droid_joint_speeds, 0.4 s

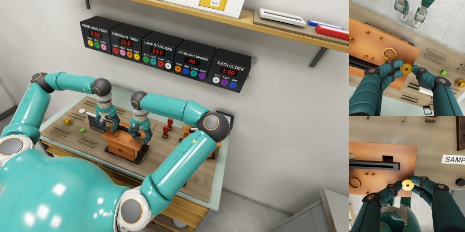R joints 155 63 -103 120 124 -75 164, 384 -84 153, 0 0 -100, 10 -99 0, 15, tips 0 -16 145, 12 15 146, -12 16 146. L joints 120 58 -59 120 -69 102 -158, 386 84 152, 0 0 -100, -34 94 0, 15, tips 0 17 145, 12 -15 146, -12 -14 146. Torso joints 379. Base. Camera -101 -327 823, 72 15 -68, 32 -94 13

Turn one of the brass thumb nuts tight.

[0.00, 0.00, 0.00, 0.00, 0.00, 0.00, 0.00, 0.87, 0.000, -0.033, 0.012, 0.000, 0.025, 0.007, 0.000, 0.025, 0.007, 0.00, -0.01, 0.01, 0.00, 0.00, 0.01, -0.06, 0.87, 0.000, 0.032, 0.011, 0.000, -0.025, 0.007, 0.000, -0.026, 0.009, 0.000, 0.000, 0.000, 0.000]
